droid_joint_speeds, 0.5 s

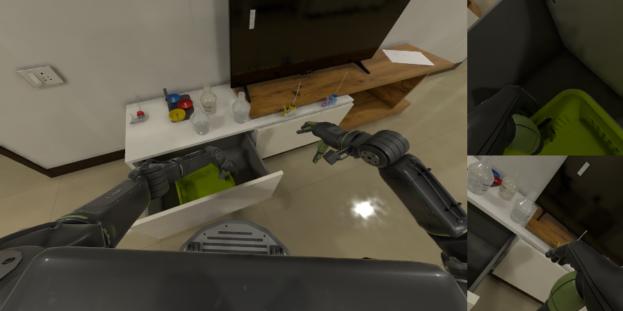R joints 10 56 -10 129 46 -63 21, 448 -248 535, 24 9 -97, 90 34 26, 96, tips 15 -12 123, 21 106 124, 4 106 126, -13 107 122, -28 104 102. L joints 48 9 -82 41 82 -44 -46, 474 45 196, -14 20 -97, -31 92 23, 0, tips 15 -37 124, 19 -52 125, 5 -51 124, -13 -49 122, -27 -49 110. Torso joints 16. Base. Camera 92 1 973, 57 2 -82, 4 -100 0

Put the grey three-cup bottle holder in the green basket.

[0.00, 0.00, 0.00, 0.00, 0.00, 0.00, 0.00, 0.00, 0.000, 0.000, 0.000, 0.000, 0.000, 0.000, 0.000, 0.000, 0.000, 0.000, 0.000, 0.000, 0.000, 0.000, 0.000, 0.00, 0.00, 0.00, 0.00, 0.00, 0.00, 0.00, 0.59, -0.001, 0.036, 0.001, 0.003, -0.044, 0.001, 0.000, -0.045, 0.003, 0.000, -0.047, 0.000, -0.001, -0.048, 0.000, 0.000, 0.000, 0.000, 0.000]
